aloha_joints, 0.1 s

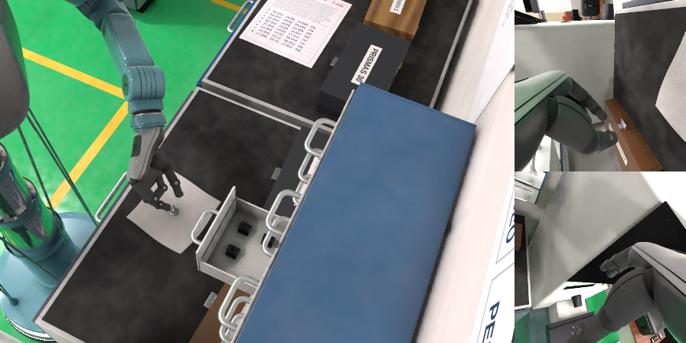R joints 125 6 -80 102 -90 100 -84, 343 48 522, 0 0 -100, 100 0 0, 96, tips 15 -12 123, 21 106 124, 4 106 125. L joints -34 22 22 126 49 -39 -82, 341 389 131, 62 43 -66, -59 81 -4, 10, tips 15 -29 124, 15 -65 126, 7 -44 74. Torso joints 624. Camera 835 341 1035, -47 21 -86, 34 94 5
[-0.595, 0.384, 0.388, 2.193, 0.853, -0.683, -1.432, 0.10, 0.015, -0.029, 0.124, 0.015, -0.065, 0.126, 0.007, -0.044, 0.074, 2.185, 0.100, -1.400, 1.777, -1.572, 1.741, -1.468, 1.00, 0.015, -0.012, 0.123, 0.021, 0.106, 0.124, 0.004, 0.106, 0.125, 0.624]

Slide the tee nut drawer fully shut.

[-0.469, 0.334, 0.400, 2.300, 0.659, -0.832, -1.308, 0.10, 0.015, -0.029, 0.124, 0.015, -0.065, 0.126, 0.007, -0.044, 0.074, 2.185, 0.100, -1.400, 1.776, -1.572, 1.741, -1.469, 1.00, 0.015, -0.012, 0.123, 0.021, 0.106, 0.124, 0.004, 0.106, 0.125, 0.623]
